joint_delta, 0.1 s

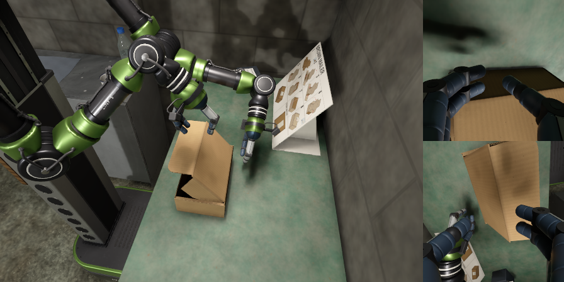R joints -35 1 128 -28 -89 -145, 453 -25 308, 13 6 -99, -98 14 -12, 55, tips 0 -36 145, 12 35 146, -12 35 146. L joints -3 28 53 58 -87 89, 598 62 109, -11 -30 -95, 3 -95 30, 20, tips 0 20 146, 12 -18 147, -12 -18 147. Torso joints 786. Base. Camera 577 -500 804, -12 65 -75, 99 17 0

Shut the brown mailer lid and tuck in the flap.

R504557419577441430501t500500500i500500500m500500500 L495499465545523459499t500500500i500500500m500500500 B500500500
